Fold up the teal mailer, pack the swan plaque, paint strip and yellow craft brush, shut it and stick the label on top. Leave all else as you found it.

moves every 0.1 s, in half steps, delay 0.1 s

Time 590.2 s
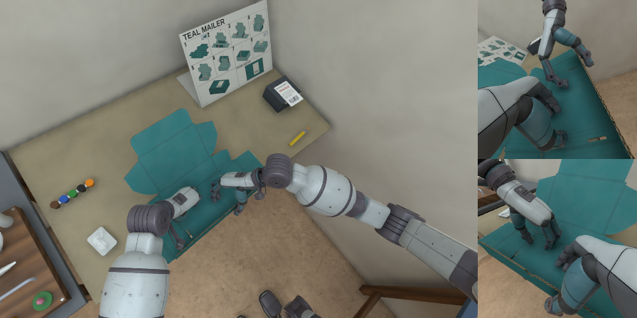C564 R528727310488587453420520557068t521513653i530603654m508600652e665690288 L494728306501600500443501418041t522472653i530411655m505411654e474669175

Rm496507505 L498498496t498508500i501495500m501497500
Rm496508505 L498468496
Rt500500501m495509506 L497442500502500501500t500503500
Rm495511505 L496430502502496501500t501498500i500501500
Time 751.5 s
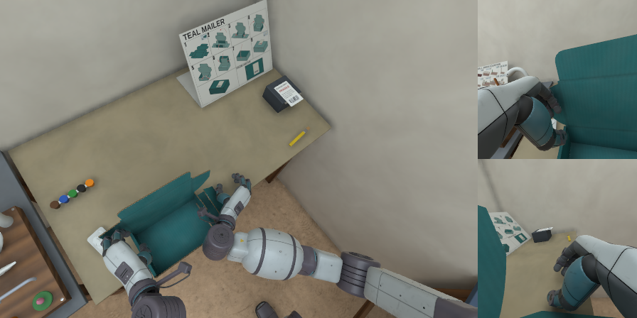C564 R529726329479567571586478547044t521525653i530590655m506590655e628701252 L461695274494589545586528458038t521471653i530413654m506413655e467666124

L498504499
hold
hold
hold
R509480505 L504514488501496498500
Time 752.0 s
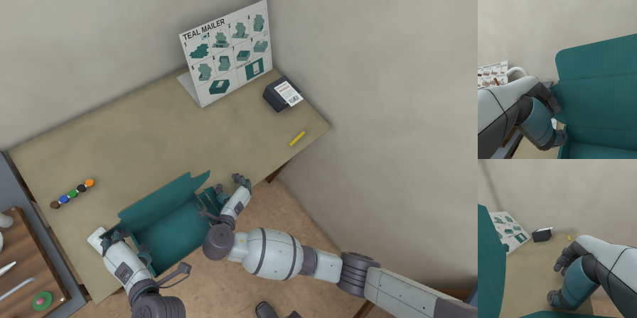C564 R529727329479567571586478547044t521525653i530590655m506590655e628701252 L461695274494589545586528458038t521471653i530413654m506413655e467666124

R518456506e520496516 L509526479505490497500
R525440507500494500500e531498512 L506526482512482494500
R528436504500488500500e537506486 L502518494516476492500
R532430502498482499500e547514463 L499514502519472492500
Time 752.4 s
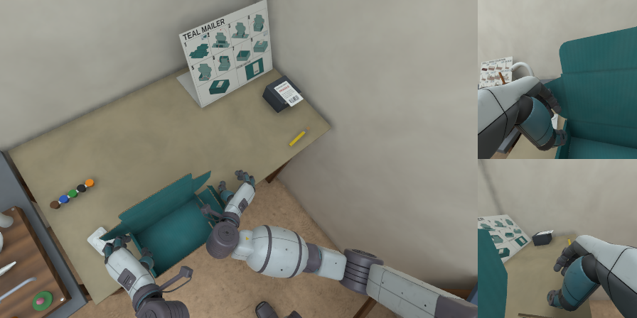C564 R532719330478568570585478548044t521525653i530590655m506590655e632701254 L461699271493587548590527465038t521471653i530413654m506413655e470669121

R538426500500474497500e564508477 L498514503519470492500
R542422498500470497500e582498506 L497514500519470492500
R540424498498470499500e583488525 L499512502519470492500
R524452499500482500500e554488519 L500514503519470492500
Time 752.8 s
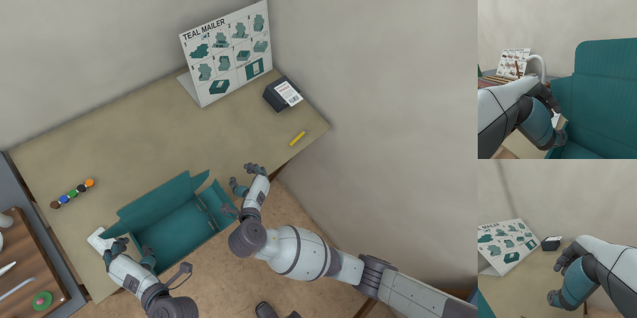C564 R539703330467569564575478563044t521526653i530590655m506590655e645702250 L461701271488580558596524487038t521471653i530413654m506413655e479678122

R508484499500492500500e521494506 L499514504519470492500
Re504500498 L496516502517470491500
L496514502517472491500
L499506502512482494500
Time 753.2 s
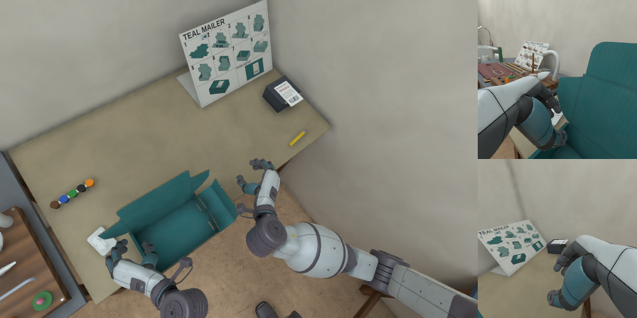C564 R542698330461570560569478569044t521526653i530590655m506590655e652701253 L460704272480573565598517511038t521471653i530413654m506413655e490687126

hold
hold
hold
hold
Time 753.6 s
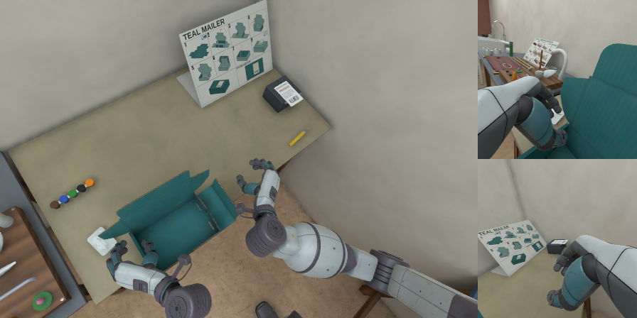C564 R542697330461569561569478569044t521526653i530590655m506590655e652701253 L460704272477570568597513519038t521471653i530413654m506413655e494690127

hold
R500500500 L500500503
R500498500 L500498503
hold
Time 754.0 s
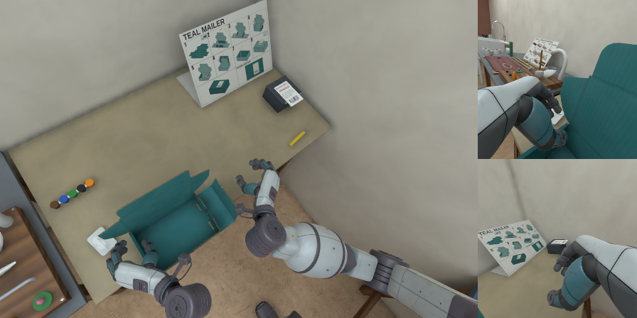C564 R542697330461570561569478569044t521526653i530590655m506590655e651701253 L460705273477570567597514519038t521471653i530413654m506413655e494690127

hold
hold
L497526508500486500500
L493552515497472500500e545534553
L497564520497466500500e553538568
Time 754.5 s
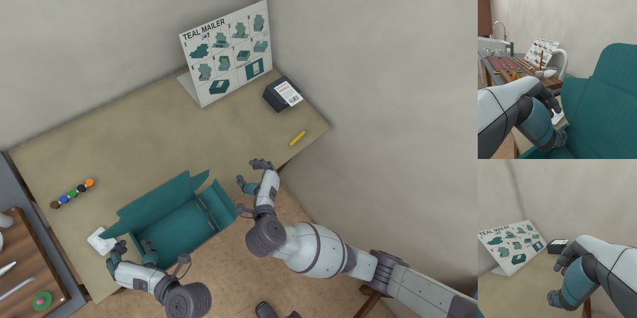C564 R542697330461569561569478569044t521526653i530590655m506590655e651701253 L459706273474570567596513523038t521471653i530413654m506413655e496691129

L494558521497466500500e553532572
L495554516497468500500e549526567
L496546512499470502500e542520559
L499542507499474502500e537516553
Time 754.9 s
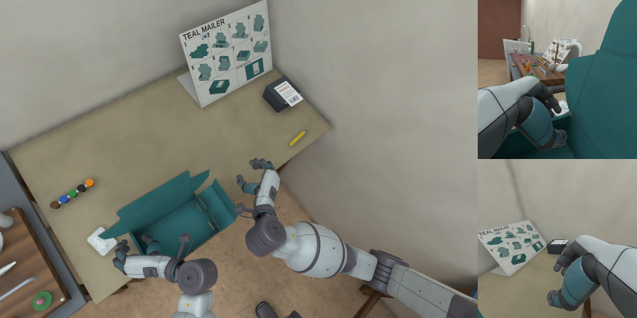C564 R542697330461570561569478569044t521526653i530590655m506590655e651701253 L457718277460571558589513544038t521471653i530413654m506413655e506698143

L499534507500478500500e531512545
L499520504500486500500
hold
hold
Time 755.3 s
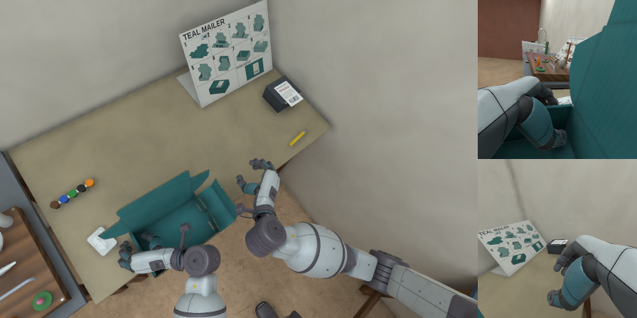C564 R542697330461570561569478569044t521526653i530590655m506590655e651701253 L456726278452571551581514557038t521471653i530413654m506413655e512701152

hold
hold
L502500501
Lt500496500i500502501m500504500
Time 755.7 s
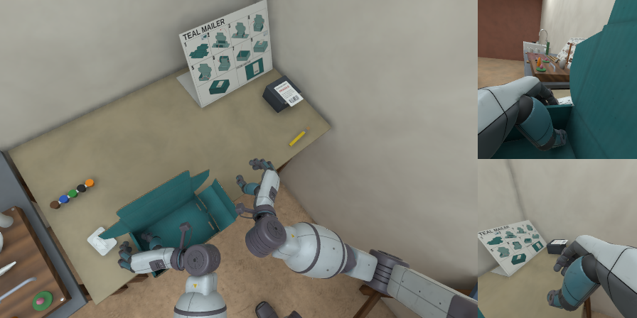C564 R542697330461570561569478569044t521526653i530590655m506590655e651701253 L456726278451571551581514558038t521471653i530413654m506413655e513701152

Lt500495500i500503501m500505500
Lt500495500i500505500m500505500
Lt500495500i500507500m500506500
Lt500496500i500506500m500505500
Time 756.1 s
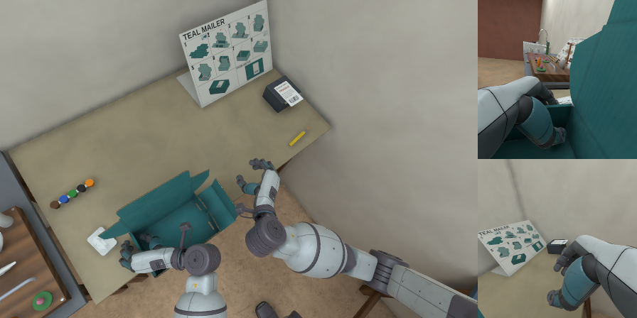C564 R542697330461570561569478569044t521526653i530590655m506590655e651701253 L456726278451571551581514558028t521466653i530417655m506418655e513701152

Lt500496500i500506500m500506500
Lt500496500i500507500m500506500
Lt500496500i500506500m500506500
Lt500495500i500507500m500506500
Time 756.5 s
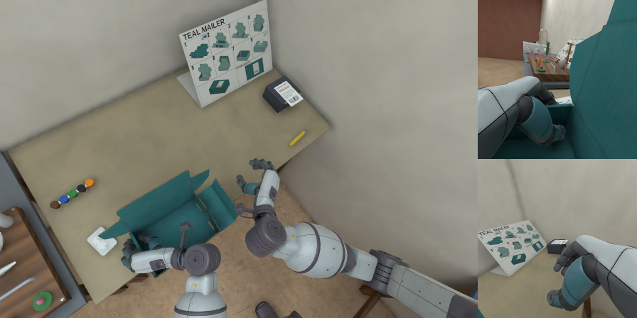C564 R542697330461570561569478569044t521526653i530590655m506590655e651701253 L456726278451571551581514558015t521461653i530426655m506426655e513701152

Lt500495500i500507500m500506500
Lt500501500i500507500m500506500
Lt500495498i499505498m500502499
Lt501483495i499511495m500503497
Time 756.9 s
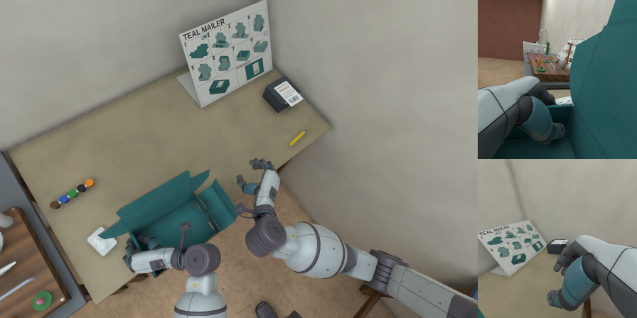C564 R542697330461570561569478569044t521526653i530590655m506590655e651701253 L456725278451571551581514558007t521460654i530432656m506433655e513701152

Lt503472490i499515492m500506495
Lt503471489i499518492m500507496
Li499519492m501508497
hold
Lt503474490m501508496
hold
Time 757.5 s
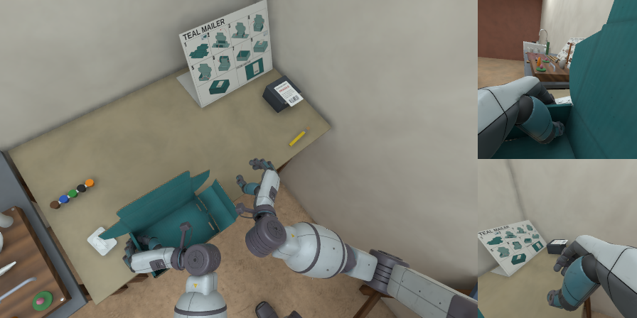C564 R542697330461570561569478569044t521526653i530590655m506590655e651701253 L456726278452571551581514558003t521456653i529432655m506433654e513701152

hold
L500502500
hold
L500504500
L505504504
L511504511
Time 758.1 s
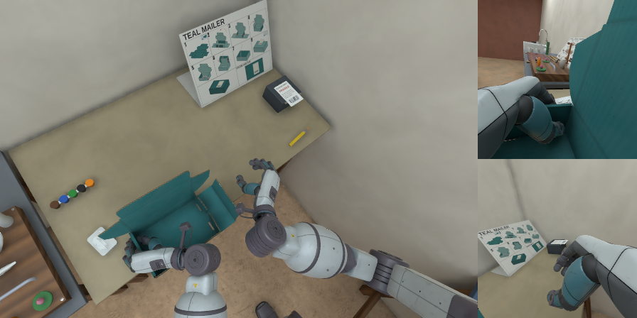C564 R542697330461570561569478569044t521526653i530590655m506590655e651701253 L456726278451571551581514558003t521456653i530432655m506433654e513701152

L523504526
L535504543
L545504556
L553504562
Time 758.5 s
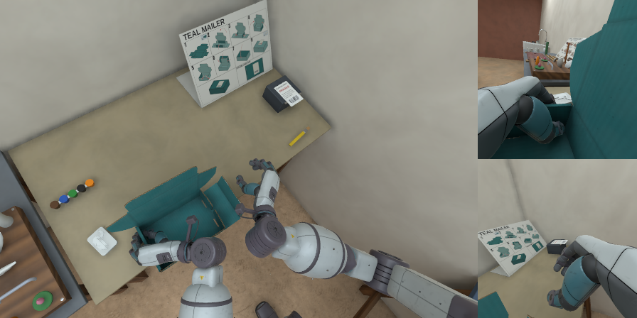C564 R542697330461570561569478569044t521526653i530590655m506590655e651701253 L463726285452571551581514558003t521456653i530432655m506433654e517702160

L554502563
L551502561
L542502551
L528502535
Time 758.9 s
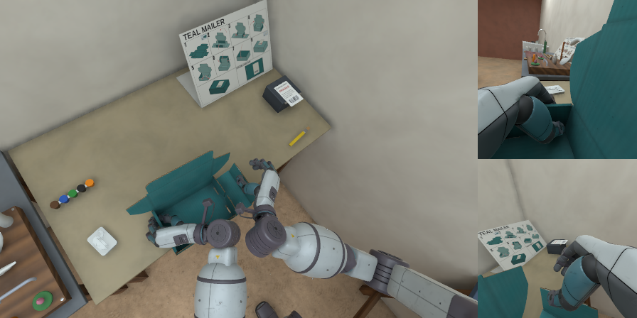C564 R542697330461570561569478569044t521526653i530590655m506590655e651701253 L472726296451571551580514558003t521456653i530432655m506433654e523702169

L518502519
L507502508
hold
hold
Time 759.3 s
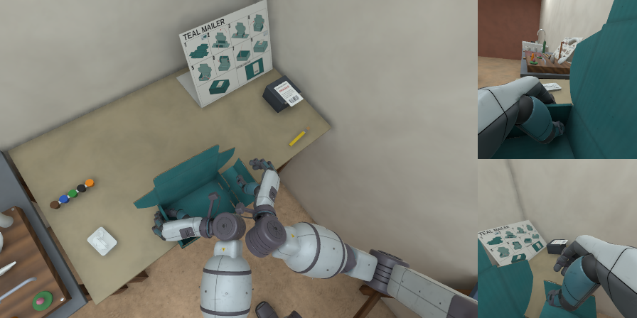C564 R542697330461570561569478569044t521526653i530590655m506590655e651701253 L475726300452571551581514558003t521456653i530432655m506433654e526701174

L500504500t502476492i499518493m500508497
L500510500502500501500t502480493i500516494m500506497
L500520500503500502500t502483495i500514495m500505498
L500528500503500502500t501485495i500513495
L500532500503500502500t500486495i499512495m500505498
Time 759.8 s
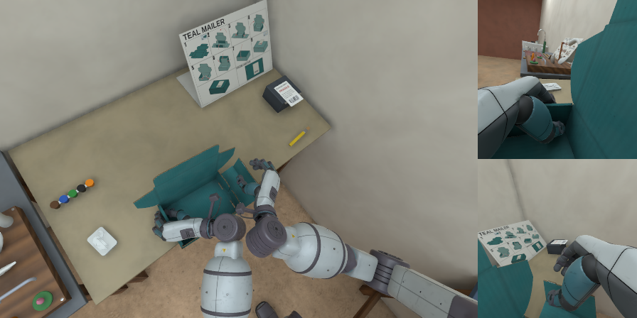C564 R542697330461569561569478569044t521526653i530590655m506590655e651701253 L475726300450569552580514558004t523455653i530431655m506432654e526702174

L499532502505500504500t500487496i499512496m500505498
L499534502506500505500t499488496i499511496m500504498
Lt499489497
L497532500505500509500
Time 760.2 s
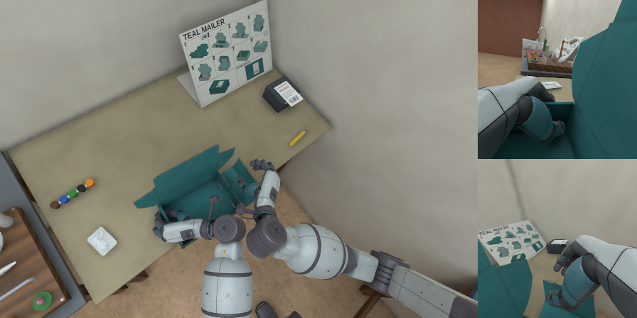C564 R542697329461570561569478569044t521526653i530590655m506590655e651701252 L476727300451569554580512558004t524455652i530430656m506431654e527702173

L498528499t499490497i499511496
L498526499
hold
hold
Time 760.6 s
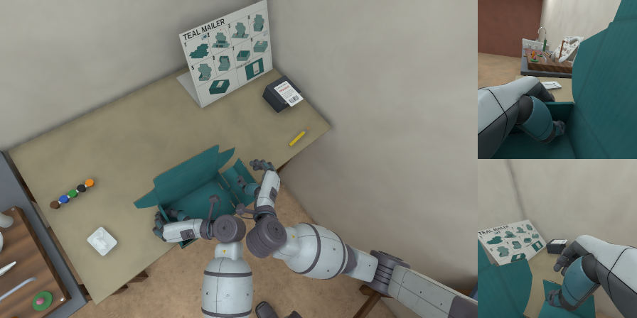C564 R542698329461570560569478569044t521526653i530590655m506590655e652701252 L476727300451569553580512558004t524455653i530430655m506431654e527702173

hold
hold
R532496508
R571498510502500501500e575488498 L498524499
R591506508506500505500e606482492
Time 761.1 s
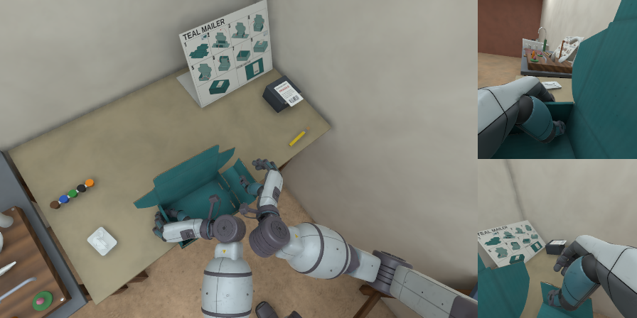C564 R547697330462570561569478569044t521526653i530590655m506590655e654701252 L476727300451569553580512558004t524455653i530430655m506431654e527702173

R589518504511498509500e612478481
R579534496514498511500e610478470
R569546491516498512500e600478464
R542556492514498511500e566486468
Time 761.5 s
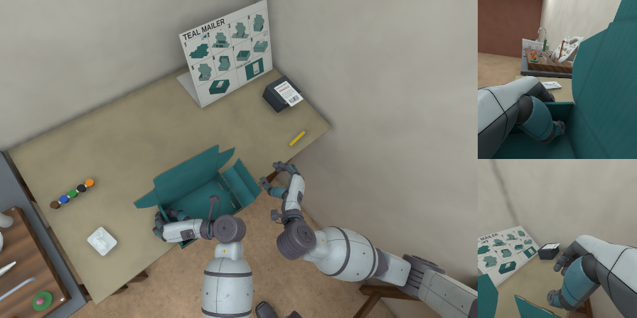C564 R565702330456562565570477568044t521526653i530590655m506590655e676696249 L476727300451569553580512558004t524455653i530430655m506431654e527702173

R517560495509500507500e529496477
R493562499e498506483
R480560499e481512485
R471546498496500505500e474514487
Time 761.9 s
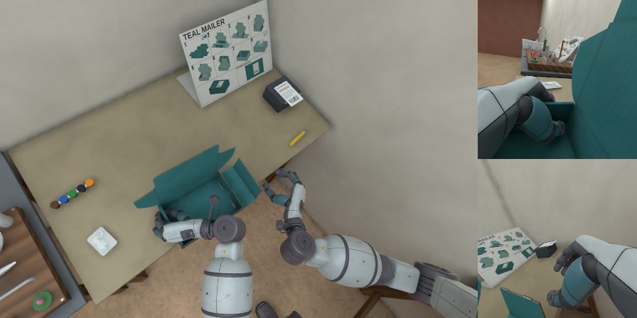C564 R568714329453556569571477567044t521526653i530590655m506590655e685695243 L476727300451569553580512558004t524455653i530430655m506431654e527702173

R472528496491502508500e474514487 L498526499
R477510494484504518500e477512487
R482500494479506524500e482510484
R482496494475506529500e484510482
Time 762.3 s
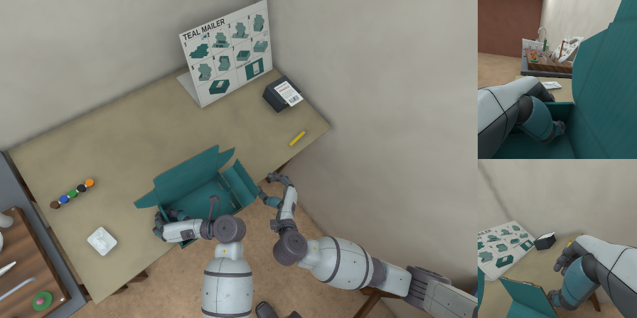C564 R563719327449556565574489567044t521526653i530590655m506590655e680698240 L476727300451569553580512558004t524455653i530430655m506431654e527702173

R479494494475506529500e482512481 L498528499
R478496495475504529500e482512484
R475494496473504527500e480510487
R476494499473504527500e479510488
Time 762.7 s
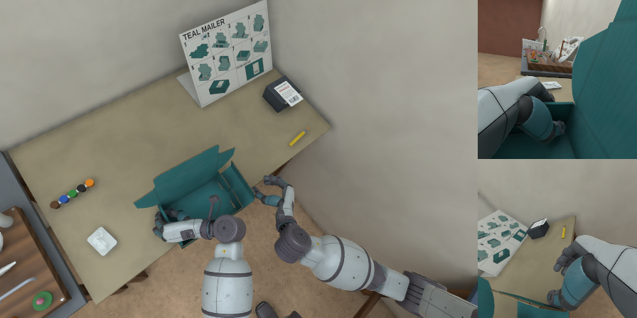C564 R558717325440555557575517563044t521526653i530590655m506590655e676700236 L476727300451569553580512558004t524455653i530430655m506431654e527702173

R474494497475504526500e477510490
R472498496473504525500e476510491
R467496500473502525500
R462496500470502525500
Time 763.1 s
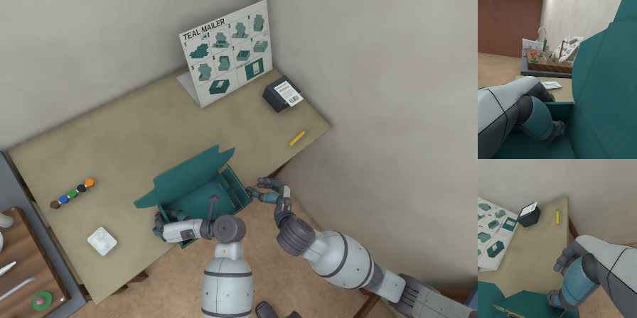C564 R552716324430553549571543555043t521526653i530590655m506590655e671702234 L476727300451569553580512558004t524455653i530430655m506431654e527702173

R462498500470500522500
R459496501473500522500e465508506
R458496502475498519500
R452496506482496514500t500499500
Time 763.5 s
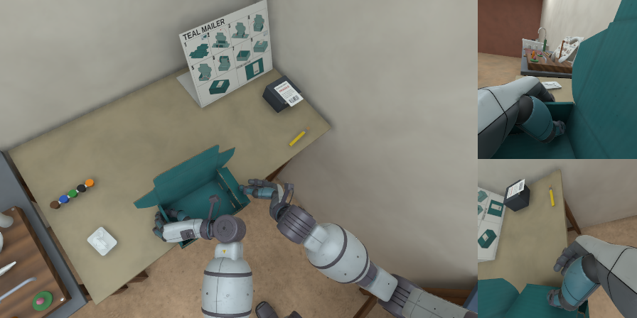C564 R544714323422549539562565544043t522527653i530590655m506590655e664704234 L476727300451569553580512558004t524455653i530430655m506431654e527702173

R447496509485496509500
R445496508490496503500
R444494509498496496500e450498532
R443494511506496482500e445494541
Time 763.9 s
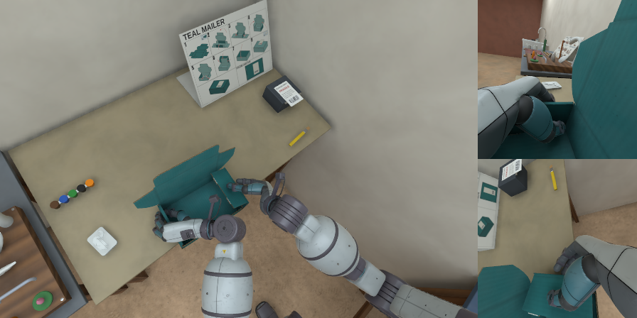C564 R532713324419549532558571540044t522526653i530590655m506591655e652705238 L476727300451569553580512558004t524455653i530430655m506431654e527702173

R444492509511498476500m500498500e439494541
R462496506509498482500
Rm500497499
R494502501500500500500m500495499
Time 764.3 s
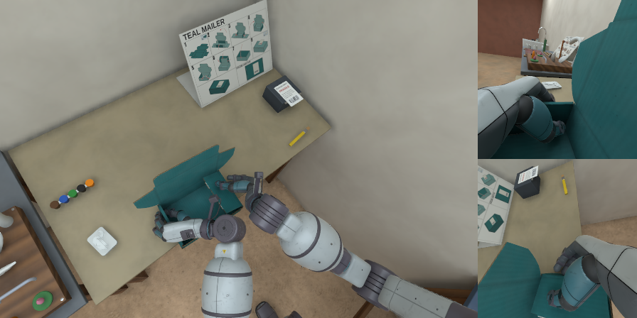C564 R525712325425556534566561545045t522526653i530590655m506594655e644704244 L475727300451569553580512558004t524455653i530430655m506431654e527702173

Rm499494498
Lt499493498i500508497m500504499
Rm500492498 Lt500498499i500503499m500501499
Lt500501500i499500500m500499500
Rm500491498 Li500499500
Rm500490498 Lt500501500m500499500
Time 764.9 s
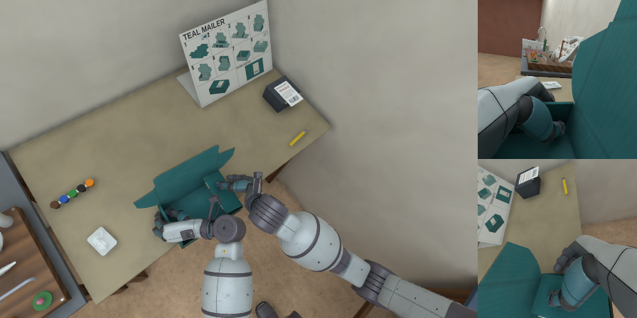C564 R525711325425556534566561544046t522526653i530590655m506594655e643704245 L476727300452569553581512558006t524456653i530429656m506430654e527702173

Rt500501500 L498526499t500501500i500499500m500498501
Rm500489497 Lt500503500i500498500m500496501
Rm500489497 L498526499507500511500t499507500i500492499m499490501
Rm500489497 Lt498510501i500489499m499485501
R496504499m500489497 L497524500t498512501i500489500m500482501
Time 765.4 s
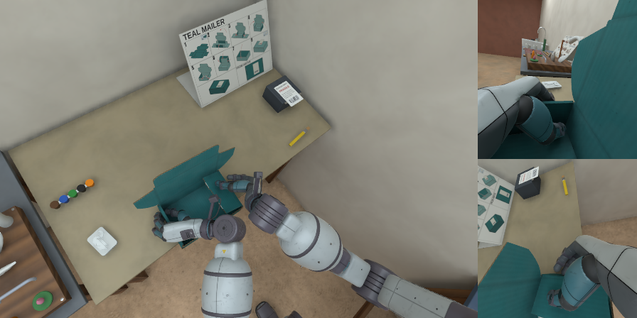C564 R525711325425556534566561545044t522526653i530590655m506592655e643704245 L476727300452570553581512558013t524460653i530425655m506427653e527702173

Rm500488497 Lt498509500i500492500m500483501
Lm500488501
Lt499504500m500499500
Lt499503500m500506500
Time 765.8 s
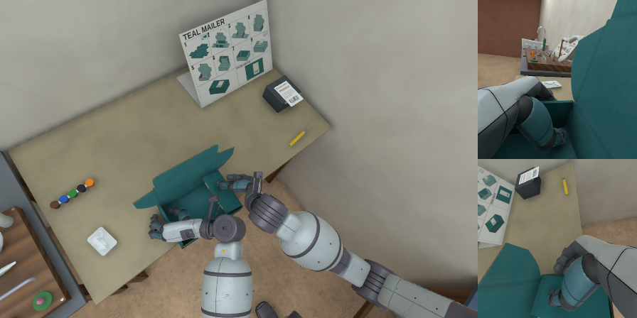C564 R525712325425556534566561545044t522526653i530590655m506591655e643704245 L476728300452570553581512558041t522471653i530413655m506406655e527702173

Rm500488496 Lt499503500
L497520500i500501500m500504500
L497516500507500511500
L497508500t498502501
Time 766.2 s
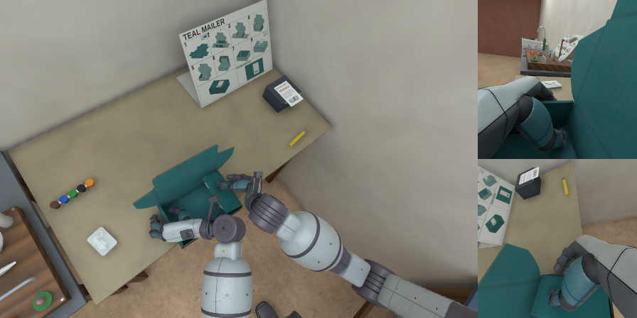C564 R525712325425556534566561545043t522526653i530590655m506591655e643704245 L476728300453570553581511557039t522472653i530413655m506412654e527702173

Rt499500500 L498500499504500508500
L500492500502500507500
L502486501501498506500
Rm500496499 L502490501499498504500t501498500
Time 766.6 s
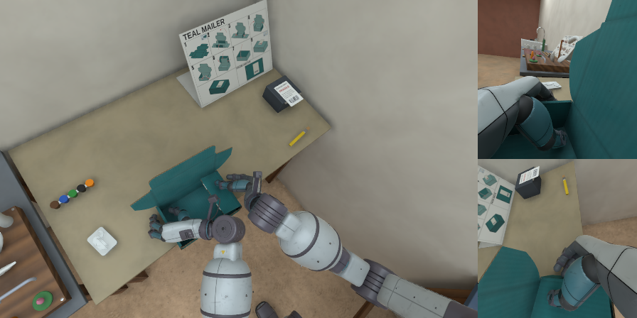C564 R525711325424556534565561545040t521526653i530590655m506584652e643704245 L475726299452570553581512557040t520474654i530414655m506413654e527702172

Rm500500501 Lt501497499
Rm500502501
Rm500504501 L501504498i499501499
Rm500505501
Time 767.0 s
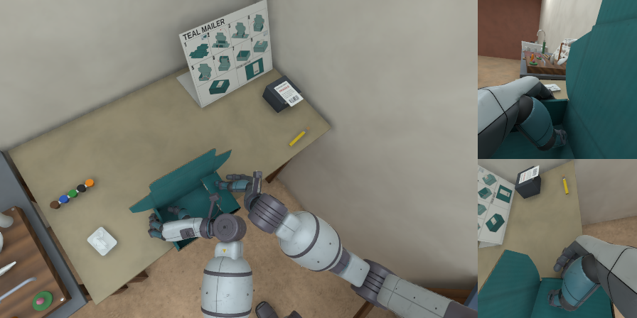C564 R525711325424556534565561544039t521526653i530590655m506582653e643704245 L475725300451570552581514557038t521471653i530413655m506413654e527702173

Rm500504501
Rm500504501 L502506497i500501500
Rt501500500m500503501
hold
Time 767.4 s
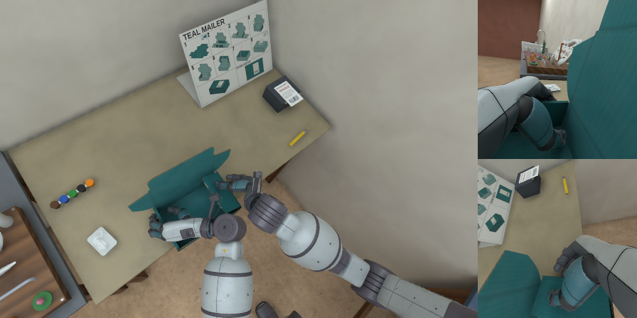C564 R525711325424556534565562544042t521526653i530590655m506588654e643704244 L475725300451569552581514558038t521471653i529413654m506413654e527702173

L501504498
Rt500499500
Li501502500
Rt499499500 L500500497501504493500
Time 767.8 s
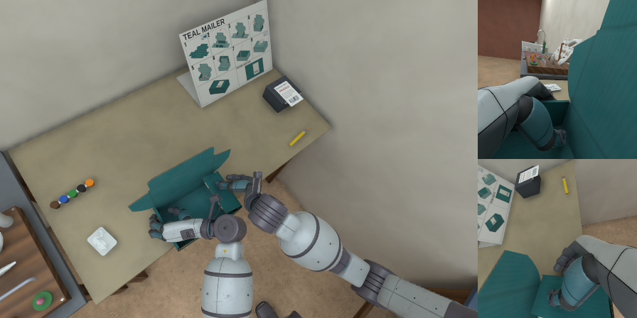C564 R525712325424556534565562544043t522526653i530590655m506590654e643704244 L475725299451569552581514558038t521471653i529413655m506413654e527702173

L497494490504512482500
L497488485504518475500e465500457
L497486485503522474500e452496454
Rt499500500 L496488486503522474500i499500500e459494458
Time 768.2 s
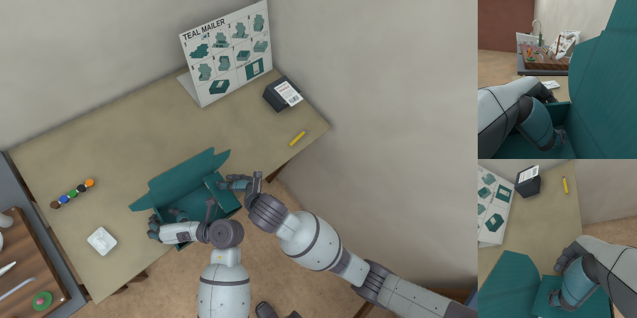C564 R525712325424556534565562544043t522526653i530590655m506590655e643704244 L476724298462573557585504552037t521471653i530414655m506413654e524702168

L497490488504522472500e471496459
L496490489504522472500i500499500
L495492491501524473500
R492502497 L492492491501524473500
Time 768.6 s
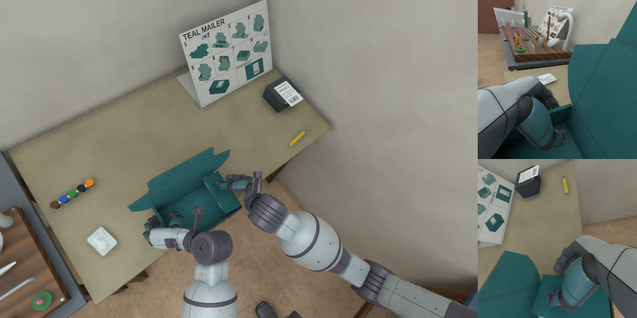C564 R525712325424556534565562544044t521526653i530590655m506590655e643704244 L476721296486576563592486537038t521471653i530413655m506413654e517701160

R479502494500498500500 L492492491500524474500
R472502493505498494500 L493492489500522474500
R477502497514500483500 L492492491500524474500e460484483
R483502499520502475500 L494494495499520479500e466486488
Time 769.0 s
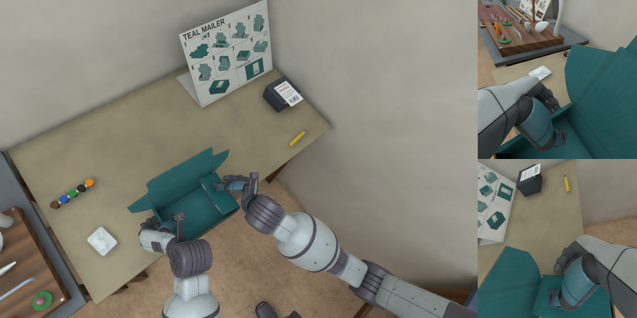C564 R522712324425557534566560546044t521526653i530590655m506590655e640704244 L476719294510577563593469522038t521471653i530412655m506413654e511699155

R486506499522502472500 Li499502500e481492495
R487512497522502472500t501500500
R487516497525502471500e475494519 Li500502500
R487518494525502471500t500501500e478494518
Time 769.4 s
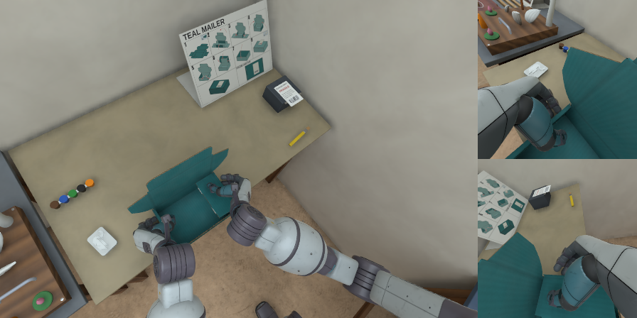C564 R519713324437564544576539553044t521526653i530590655m506590655e635703248 L475719293523575562591461514038t521471653i529412655m506413654e506698153

R488522496525502471500e479494517 L500500500i500502499
R492520497517500478500 Li500502499
R497512500509500489500
hold
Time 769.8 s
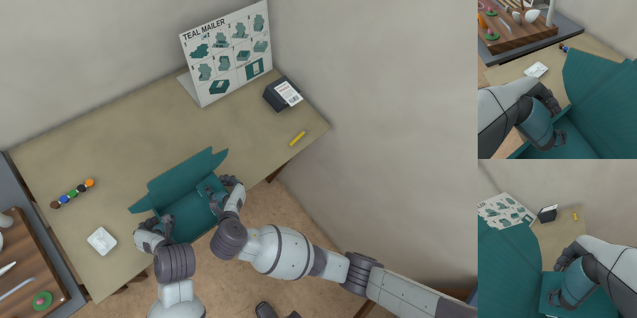C564 R517717324450566555581514557043t522526653i530590655m506590655e631702252 L475718293523575562591461514037t521471653i530414654m506413654e506698153

Rt499500500
R500502500 Li500501500
hold
Rt498500500
L499500502
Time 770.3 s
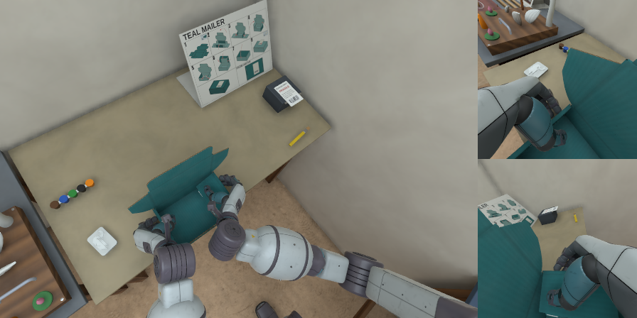C564 R517717324451566556581513557043t522526653i530590655m506590655e631701252 L475718293523575562591461514037t521471653i530414654m506413654e506698153

hold
hold
hold
L499470494i500500501
L498440486
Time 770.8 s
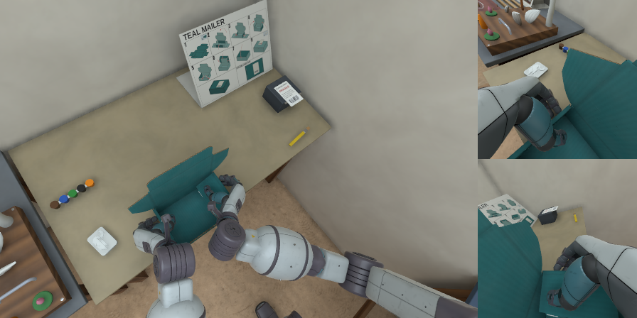C564 R517717324451566556581513557043t522526653i530590655m506590655e630701252 L475718293523575561591461514037t521471653i530414654m506413654e506698153

Rt497500500 L496422476i500499500e477488494
R500502500502500497500 L495426468498504503500
R495510506506496487500 L486442463496510512500
R492520514508494473500 L480464461493516522500
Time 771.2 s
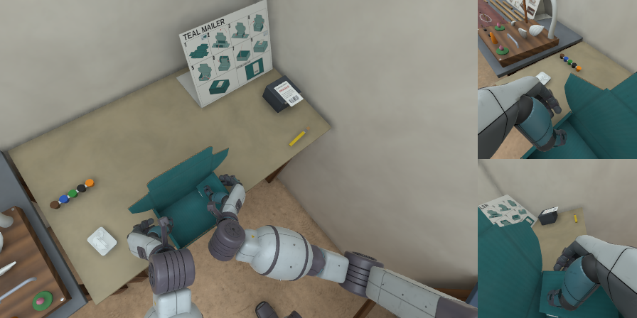C564 R517717324452567557581511557044t521526653i530590655m506590655e630701252 L475702288522576561592463513038t521471653i530413655m506413654e502696152

R491526518511498470500 L474482462492518529500
R490530515510504472500 L471486462494520531500
R494534511510506472500e462490513 L471490462492522529500e453470443
R494530511510506475500t499501500e463490514 L471490462491522531500e452466442
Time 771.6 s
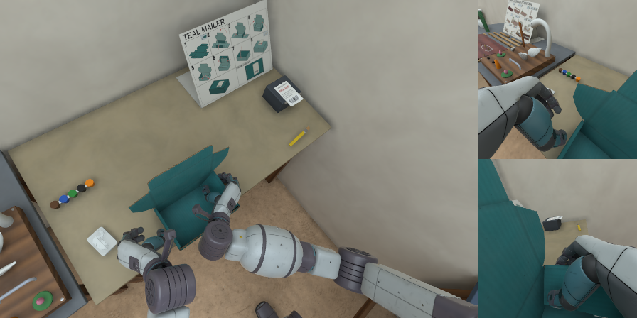C564 R516723327465571561581490557044t521525653i530590655m506590655e625700255 L469699279513583554599484501038t521471653i530413655m506413654e494692143

R497520508507504485500 L474490462492522532500e458466441
R498508503502502494500 L474492462494522531500e462466439
L474490462494522531500e463462440
Rt500501500 L474490462491522531500e466460440
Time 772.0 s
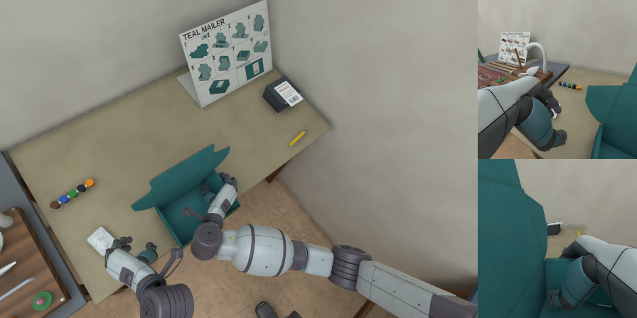C564 R516726328474572565581480555044t520526653i530590655m506590655e620698257 L463697271501588548599507486038t521471653i530413655m506413654e485684131

Rt500502499 L474490462491522531500e467458438
L476492463493520528500e470458441
L486498476496512518500e483474461
Rt500502500 L495498491
